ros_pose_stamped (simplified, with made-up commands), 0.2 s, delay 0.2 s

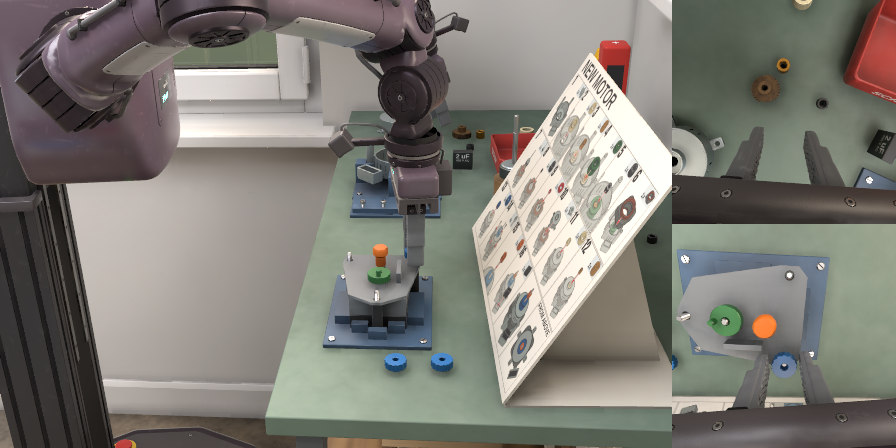R 462 -223 70, 0 0 -100, -1 100 0, 30. L 567 331 58, 29 6 -96, 22 -98 1, 40. Base. Camera 363 -1192 571, 0 90 -43, 100 -2 -4
right_pose: {position: {x: 0.4616, y: -0.2230, z: 0.0697}, orientation: {x: 0.004, y: -1.000, z: 0.002, w: 0.001}}
right_gripper: {position: 0.0296}
left_pose: {position: {x: 0.5667, y: 0.3311, z: 0.0577}, orientation: {x: -0.983, y: -0.108, z: -0.149, w: 0.013}}
left_gripper: {position: 0.0397}
base: {forward: 0.0000, left: 0.0000, turn_left: 0.000}

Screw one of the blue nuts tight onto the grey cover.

right_pose: {position: {x: 0.4618, y: -0.2224, z: 0.0701}, orientation: {x: 0.270, y: -0.963, z: 0.002, w: 0.001}}
left_pose: {position: {x: 0.5667, y: 0.3312, z: 0.0575}, orientation: {x: -0.983, y: -0.108, z: -0.149, w: 0.013}}
base: {forward: -0.0001, left: 0.0001, turn_left: 0.000}
